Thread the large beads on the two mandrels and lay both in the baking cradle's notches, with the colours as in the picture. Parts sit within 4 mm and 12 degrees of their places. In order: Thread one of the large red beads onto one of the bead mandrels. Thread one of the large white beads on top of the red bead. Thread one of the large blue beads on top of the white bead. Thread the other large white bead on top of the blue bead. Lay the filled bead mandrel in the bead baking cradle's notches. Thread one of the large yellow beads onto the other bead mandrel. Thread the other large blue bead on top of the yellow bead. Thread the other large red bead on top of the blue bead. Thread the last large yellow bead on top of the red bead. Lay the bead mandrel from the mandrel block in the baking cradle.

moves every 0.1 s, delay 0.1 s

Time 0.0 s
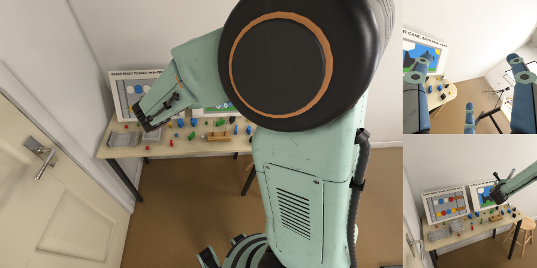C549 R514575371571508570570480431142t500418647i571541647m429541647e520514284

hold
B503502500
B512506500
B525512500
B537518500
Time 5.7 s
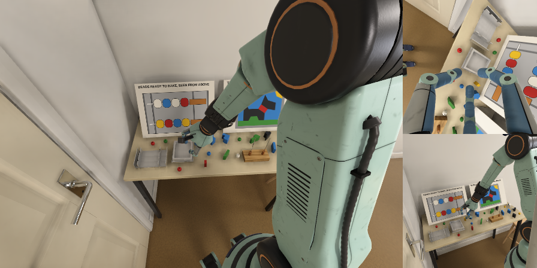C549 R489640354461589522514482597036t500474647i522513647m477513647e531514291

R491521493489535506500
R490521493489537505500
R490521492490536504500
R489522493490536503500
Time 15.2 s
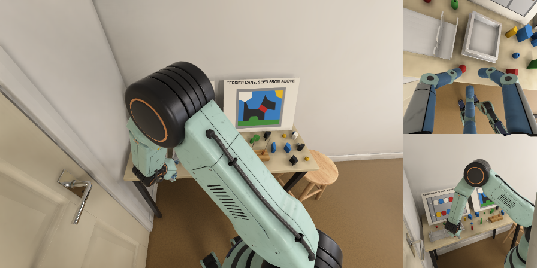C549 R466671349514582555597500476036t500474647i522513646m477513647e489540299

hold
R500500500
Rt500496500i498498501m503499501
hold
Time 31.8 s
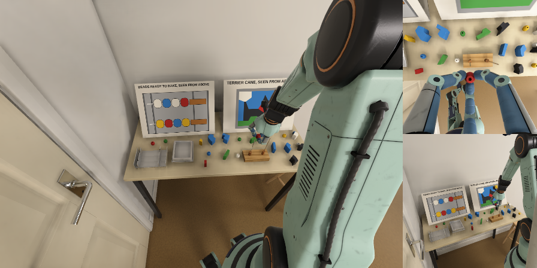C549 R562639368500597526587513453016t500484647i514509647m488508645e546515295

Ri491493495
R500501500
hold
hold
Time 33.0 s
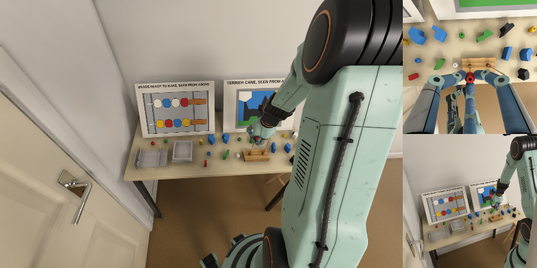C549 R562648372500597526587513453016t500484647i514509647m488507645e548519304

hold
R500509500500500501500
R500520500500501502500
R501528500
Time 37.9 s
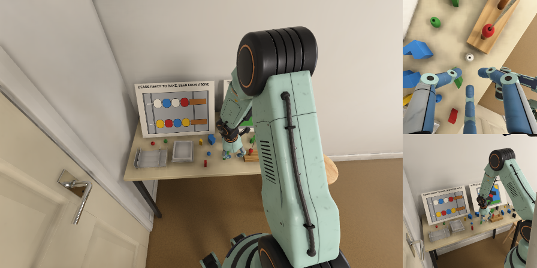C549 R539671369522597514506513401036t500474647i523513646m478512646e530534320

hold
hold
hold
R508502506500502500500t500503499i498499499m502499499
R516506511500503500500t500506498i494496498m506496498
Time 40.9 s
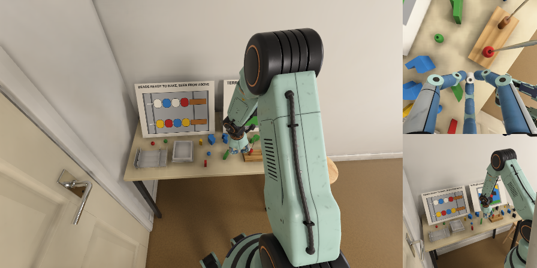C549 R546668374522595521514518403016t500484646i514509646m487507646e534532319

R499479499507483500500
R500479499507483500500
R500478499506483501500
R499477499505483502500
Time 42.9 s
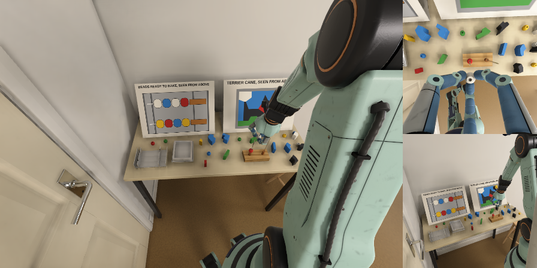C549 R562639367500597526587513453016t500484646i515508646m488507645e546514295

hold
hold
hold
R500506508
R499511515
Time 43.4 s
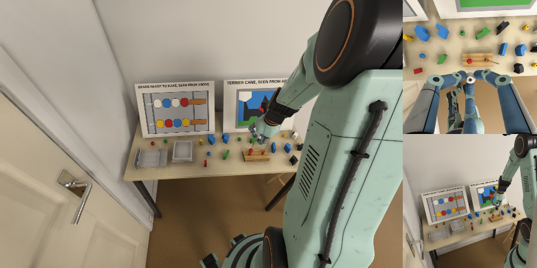C549 R563640368500597526587513453016t500484646i515508646m488507645e547515297

R499513513
R500512506
R500512501
R500510500
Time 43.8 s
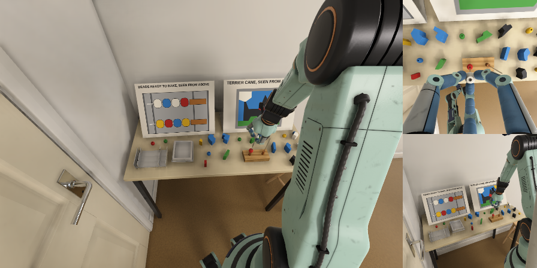C549 R562646372500597526587513453016t500484646i515508646m488507645e547519303

R500506500
hold
Ri489494495m509496495
R500500500
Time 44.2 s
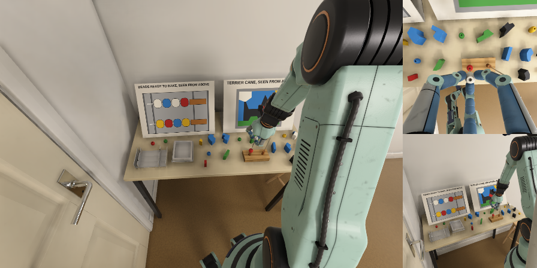C549 R562648372500597526587513453016t500484646i515508646m488507645e548519304

R500502500
R500512500500500501500
R500523500
R500532500
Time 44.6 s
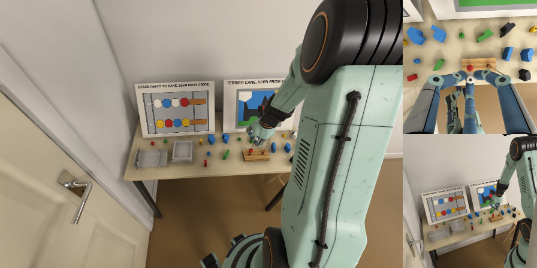C549 R562651372499597526587514453016t500484646i515509646m488507645e549522308

R500535500
R500529500
R500521500500500499500
R500511500
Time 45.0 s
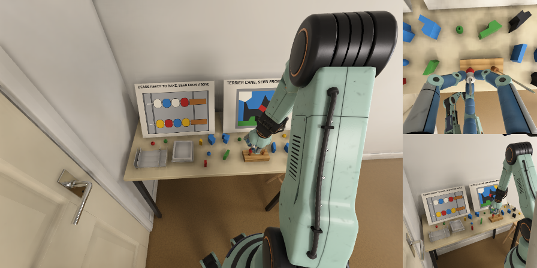C549 R562665372499597526587514453016t500484646i515509646m488507645e550529317

hold
hold
hold
Rt500503499i494497498m504498498
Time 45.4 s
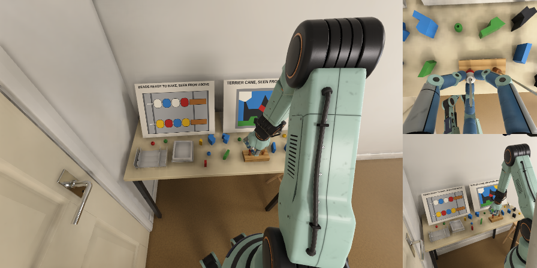C549 R562667372500597526587513453016t500484646i515509646m488507645e550529317

Rt500499500i499500500m501500500
Rt500498500i502501500m498501500
Rt500496500i504502500m497502500
Rt500492500i507504500m492505500
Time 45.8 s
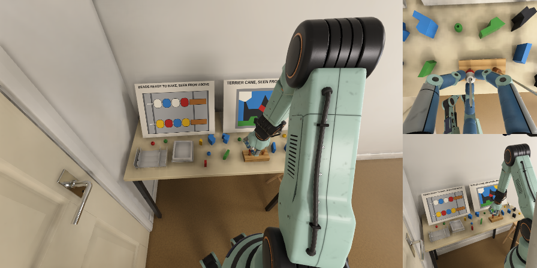C549 R562666372500597526587513453020t500482646i517510647m486508645e550529317

Rm492505501
Ri504502500
hold
R500496494
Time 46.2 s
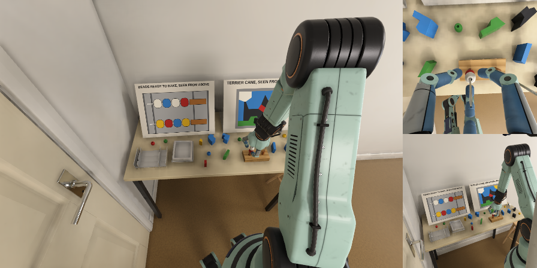C549 R562666372500597526587513453035t500475646i522513647m478513646e550529317

R500490485
R497487479499499500500
R493490476498498500500
R487496477498496500500
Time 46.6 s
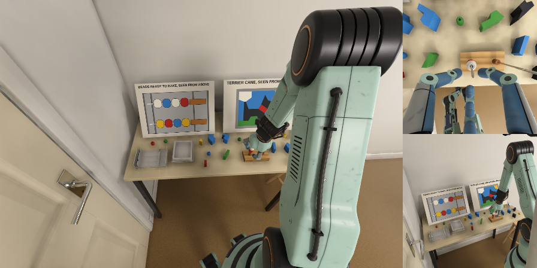C549 R561662364499597525588513454035t500475646i522513647m478513646e549524311

R482501480497494501500
R475506483496491501500
R466509484495487501500
R462509487495486501500
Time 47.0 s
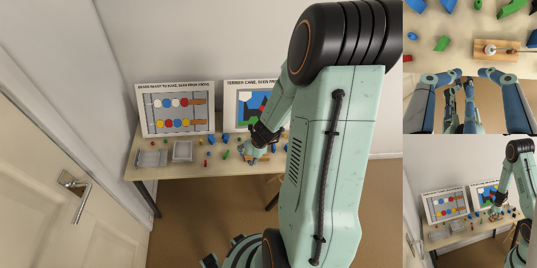C549 R550664356495598520593511466035t500475646i522513647m478513646e544523310

R465508495497486501500
R468508502499487501500
R471508507500488501500
R468508512501488501500
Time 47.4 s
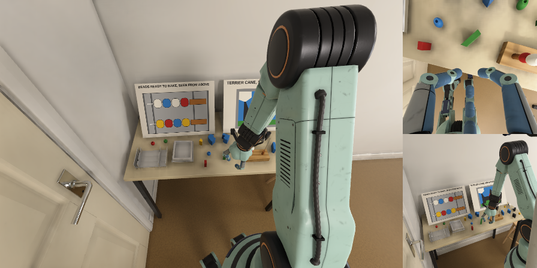C549 R535668356491598516598511485035t500475646i522513647m478513646e538526313

R463508520502487501500
R461508527503486501500
R462507533504488501500
R467510534505491502500
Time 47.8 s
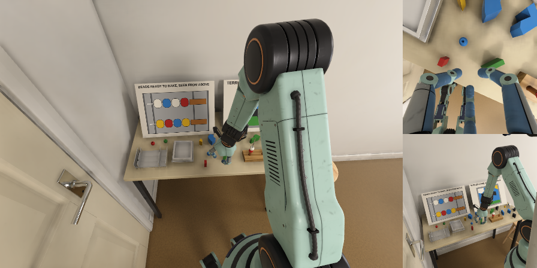C549 R519671367488598518599512505035t500475646i522513647m478513646e531532318

R474516530504493502500
R483519522503496501500
R490520513
R496516506
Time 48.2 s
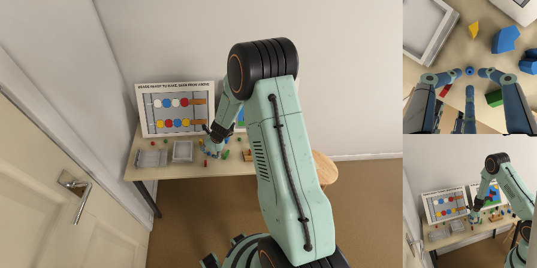C549 R511680376485597520598513512035t500474646i522513647m478513646e526541325

R499510503
R500506501
R500504500
R500503500
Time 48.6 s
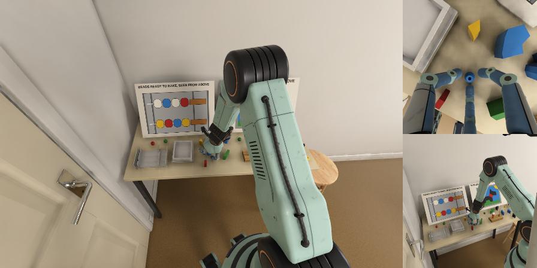C549 R510683377485597521598513512035t500474646i522513647m478513646e526544328

hold
hold
R500502500t500504500i496497500m503498501
R500504499
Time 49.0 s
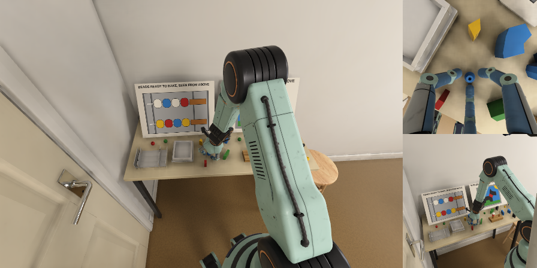C549 R510683377485597521598513512034t500475646i522513647m479512646e526544328

Rt500504500i496497500
Rt500504500i495498500m502499501
Rt500504500i495498500m501499501
Rt500504501i495498500m501499502
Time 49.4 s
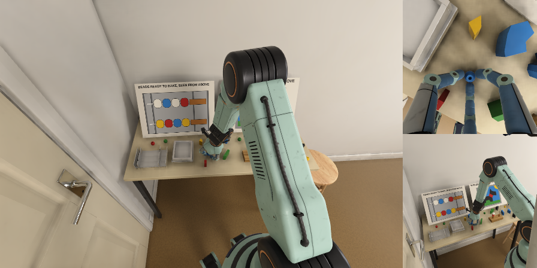C549 R510684376485597521598513512022t500480646i517510647m485509645e526544328

Rt500499501i499500500m501499502
Rt500499500m502499501
Rm503498501
R499500501m503498501
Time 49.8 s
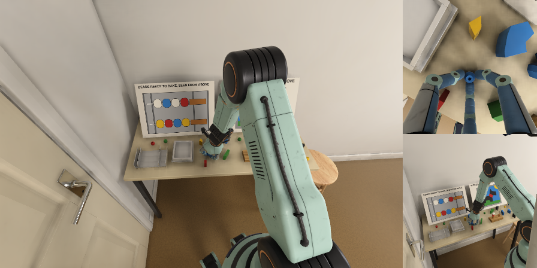C549 R510684376485597521598513512019t500480647i516510647m488507646e526544328

R499490501t500503499i497497499m501500500
R500479501t500507497i492495496m504498497
R505469499500501501500t500508497i491494495m505497495
R511463498499504501500i492495496
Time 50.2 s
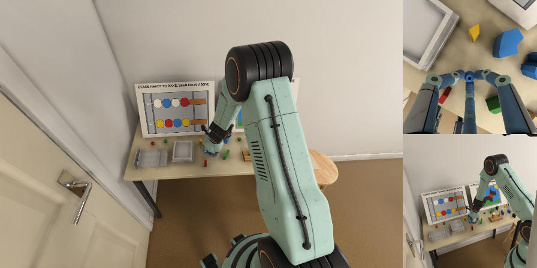C549 R511676376484596521598514511016t500481646i514510646m489506645e527538323

R523462496499508500500i492494496m505497497
R535465493499511500500t500507497i491493495m506497497
R540466492499513501500t500508497i490493495m507496497
R541468492499515500500i490492495
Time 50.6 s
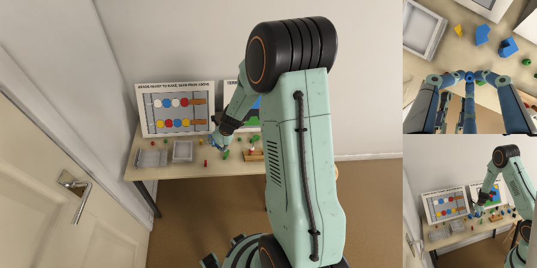C549 R524660374487597522599515496016t500482646i514510646m490506645e535526313

R541468492499515500500
R542467492499515500500
R541468492500515499500
R541469492501515499500
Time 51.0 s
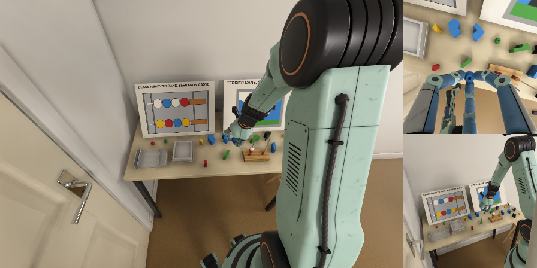C549 R542645370492597525595515474015t500482646i514510646m490506645e541517300

R541475493501514499500
R541483494500514498500
R534492496499511498500
R525499498499507499500
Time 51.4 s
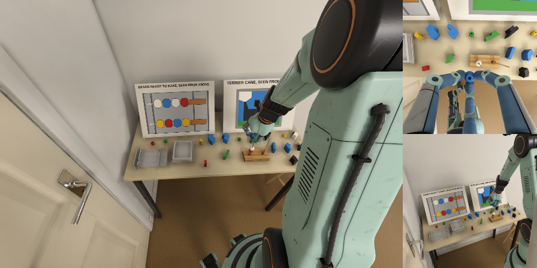C549 R559637368498596526589514456015t500482646i514510646m490506645e545514294

R514505499i492493495m505498498
R505507500500501499500t500506497i494494496m503499499
R500506500
R500504500
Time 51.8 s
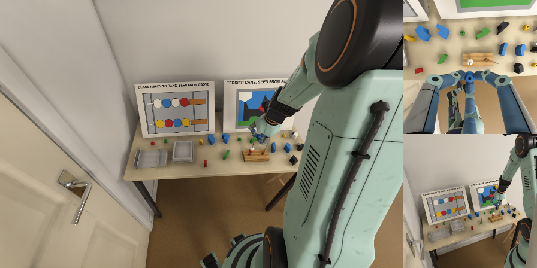C549 R563639367499597526587513453016t500482646i514510646m489506645e546515295

Ri493493496
hold
hold
R499505507
R499511514
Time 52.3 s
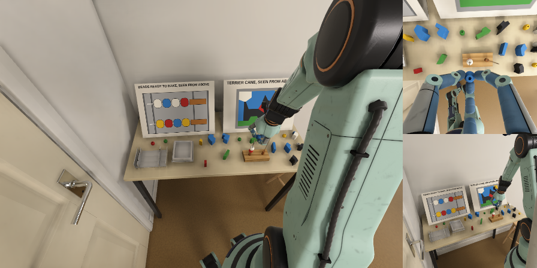C549 R563640368500597526587513453016t500482646i514510646m489506645e547515297

R500513512
R501512505
R500511501
R500510500
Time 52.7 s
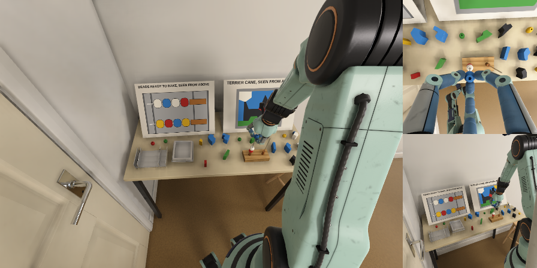C549 R563646372500597526587513453016t500482646i514510646m489506645e548519303

R500506500
hold
hold
R500509500
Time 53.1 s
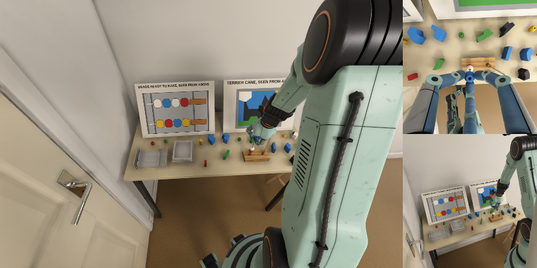C549 R563648372500597526587513453016t500482646i514510646m489506645e548519304

R500518500
R500524500
R500525500
R500521500
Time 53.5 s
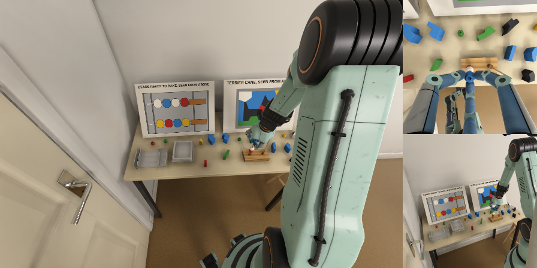C549 R563656372499597526587513453016t500482646i514510646m489506645e549524310

R500515500
R500507499
R500502499
hold
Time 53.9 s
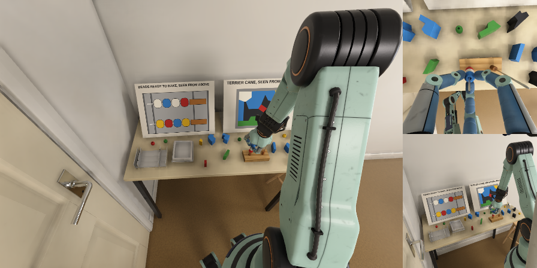C549 R563661372499597526587513453016t500482646i514510646m489506645e550526313

hold
Rt500503499i496497498m502499499
Rt500499500i499500500m501500500
Rt500498500i502501500m498501500
Rt500496500i504502500m496502500
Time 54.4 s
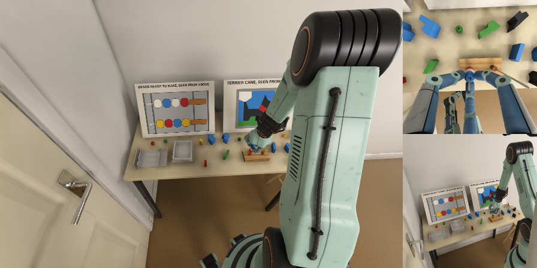C549 R563661372499597526587513453018t500481646i515510647m489507646e550526313

Rt500493500i507503500m489506500
Rt500493500i507503500
Rt500497500i505502500m492504501
Ri502500500m496502501
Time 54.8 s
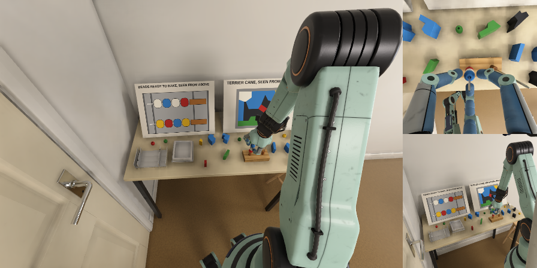C549 R563661372499597526587513453034t500474646i521513647m480511646e550526313

R500497496
R500491487
R504487479499502500500
R510486474499505501500
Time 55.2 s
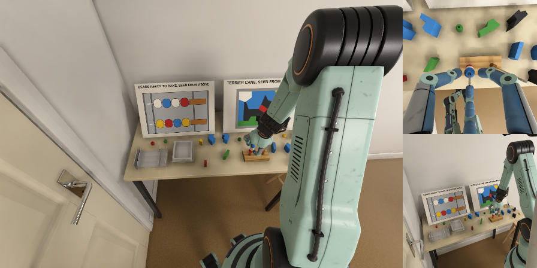C549 R563659368500597526587513453035t500474646i522513647m478513647e549523309

R518489476498509501500
R525494482497512501500
R532497488497514501500
R538498495498516501500
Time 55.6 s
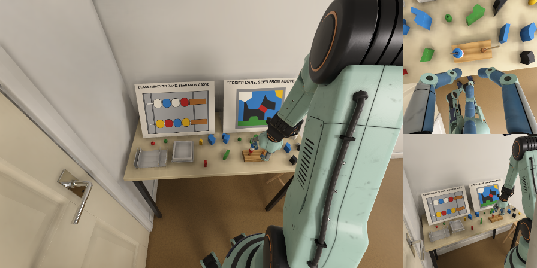C549 R572655359501597523579513440035t500474646i522513647m478513647e553519303

R541499503498517501500
R544500510499517500500
R545502515500516499500
R545504519501515498500
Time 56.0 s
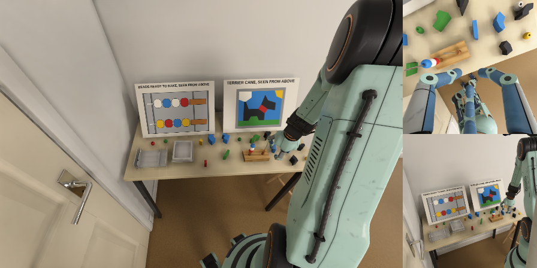C549 R590654361506598521562513422035t500474646i522513647m478513647e561523307

R543508521501513498500
R541512524501511498500
R539516525501509498500
R537520526501507498500
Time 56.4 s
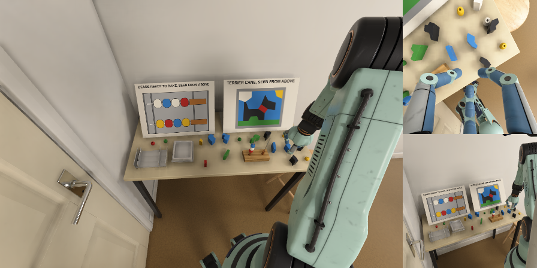C549 R609658370511597520546512412035t500474646i522513647m478513647e570532315

R534521526501506498500
R529520523501505498500
R523516519502504498500
R517512514502503499500
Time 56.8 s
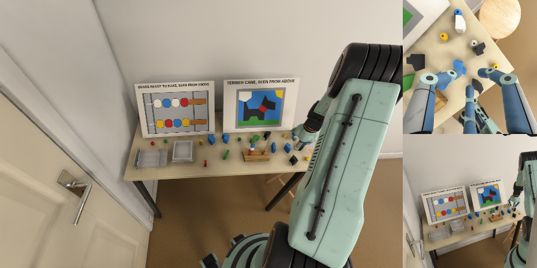C549 R624667381515597519538512408035t500474646i522513647m478513647e578543323

R510509509501502499500
R504508504
R500506501
R499504500
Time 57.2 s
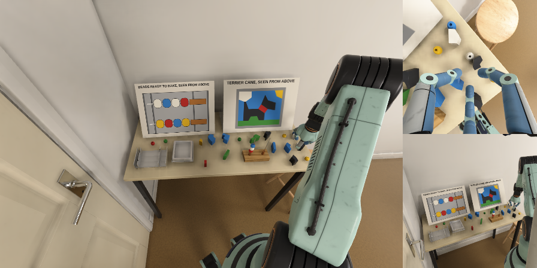C549 R627671384516597519536512408035t500474646i522513647m478513647e580547325

hold
R500501500
hold
hold
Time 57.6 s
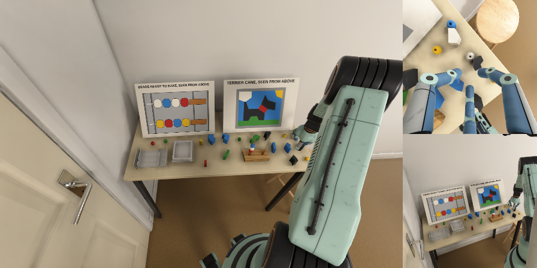C549 R627671384517597520536513408035t500474646i522513647m478513647e581547325

hold
R506500508
R512501516
R515505519
